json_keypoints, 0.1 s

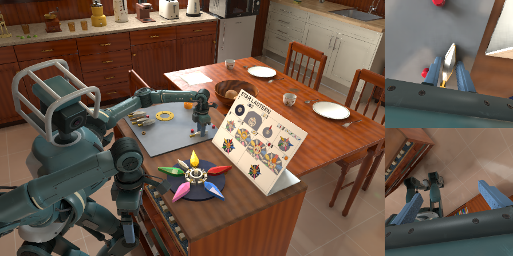R 330 -349 280, 0 0 -100, 0 -100 0, 110. L 519 426 24, 0 1 -100, 41 -91 0, 30. Base. Camera 470 -877 911, 0 83 -55, 100 1 2
{"right": {"points": [330.1, -349.0, 399.7, 330.1, -284.1, 279.7, 330.0, -414.1, 279.8]}, "left": {"points": [519.3, 425.0, 144.5, 529.7, 403.0, 24.4, 509.1, 448.3, 24.6]}, "base": [0.0, 0.0, 0.000]}

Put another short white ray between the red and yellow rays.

{"left": {"points": [519.2, 425.1, 144.5, 523.5, 416.7, 24.5, 515.2, 434.9, 24.6]}}
